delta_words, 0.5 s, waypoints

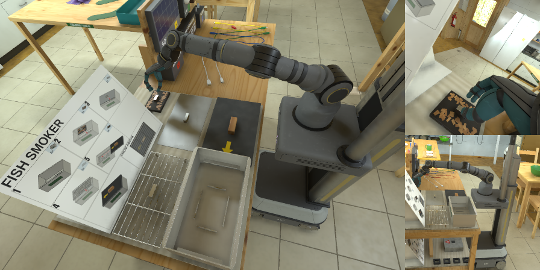R -232 567 651, -8 94 -33, -97 1 26, 21, tips 13 23 104, 20 57 105, 5 57 105. Base. Camera 655, -5 81 58, 100 6 0

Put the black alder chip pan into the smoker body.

R left 12 down 12 away 4 tipaway 0 open 5t500497501i500502501m500502501 B500500500
